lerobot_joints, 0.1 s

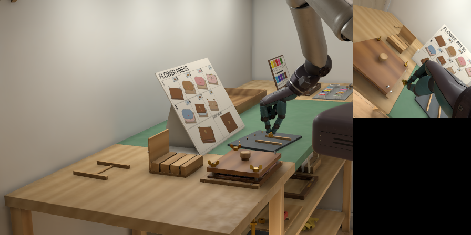R joints 10 52 -35 106 -83 -62 42, 503 -173 102, 9 5 -99, 86 50 11, 0, tips 15 38 125, 17 51 125, 6 45 63, -10 42 56, -22 42 51. Torso joints 794. Base. Camera -477 1111 505, 72 -66 -22, -68 -73 -4
{"j1.pos": 9.6, "j2.pos": 52.5, "j3.pos": -35.2, "j4.pos": 105.9, "j5.pos": -83.0, "j6.pos": -61.8, "j7.pos": 41.8, "grip.pos": 0, "thumb_x.pos": 15.1, "thumb_y.pos": 37.9, "thumb_z.pos": 124.5, "index_x.pos": 17.1, "index_y.pos": 50.9, "index_z.pos": 125.5, "middle_x.pos": 6.4, "middle_y.pos": 44.8, "middle_z.pos": 62.8, "ring_x.pos": -10.4, "ring_y.pos": 41.8, "ring_z.pos": 56.1, "little_x.pos": -21.8, "little_y.pos": 41.6, "little_z.pos": 51.2, "t1.pos": 794.4, "forward.pos": 0.0, "left.pos": 0.0, "turn_left.pos": 0.0}

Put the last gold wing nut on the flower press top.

{"j1.pos": 9.4, "j2.pos": 50.6, "j3.pos": -35.3, "j4.pos": 112.2, "j5.pos": -82.9, "j6.pos": -62.9, "j7.pos": 36.3, "grip.pos": 0, "thumb_x.pos": 16.0, "thumb_y.pos": 47.3, "thumb_z.pos": 121.8, "index_x.pos": 18.0, "index_y.pos": 43.7, "index_z.pos": 123.3, "middle_x.pos": 6.4, "middle_y.pos": 44.8, "middle_z.pos": 62.7, "ring_x.pos": -10.6, "ring_y.pos": 42.1, "ring_z.pos": 55.7, "little_x.pos": -21.2, "little_y.pos": 40.9, "little_z.pos": 51.4, "t1.pos": 794.3, "forward.pos": 0.0, "left.pos": -0.1, "turn_left.pos": 0.0}
